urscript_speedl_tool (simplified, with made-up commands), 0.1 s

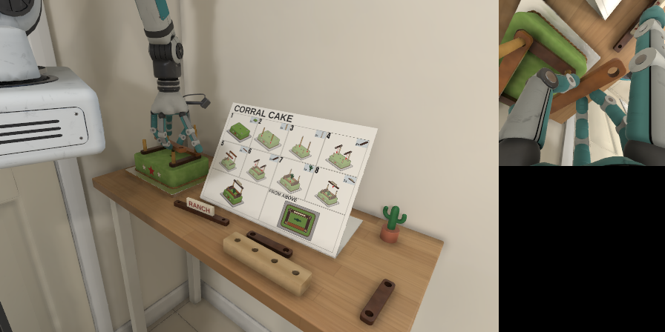R -215 280 822, 0 100 -1, -79 -1 -62, 21, tips 0 -18 146, 98 -32 141, 11 15 146, -11 15 146, -98 -32 141. Base. Camera 1257, 1 39 92, 100 -3 0

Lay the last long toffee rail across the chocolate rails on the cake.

speedl(in_tool([-0.192, -0.005, 0.023, -0.01, 0.00, -0.54]), a=5)
rq_move(245)
set_thumb([0.000, 0.000, 0.000])
set_index([0.000, 0.000, 0.000])
set_middle([0.000, 0.000, 0.000])
set_ring([0.000, 0.000, 0.000])
set_little([0.000, 0.000, 0.000])
set_base([0.000, 0.000, 0.00])
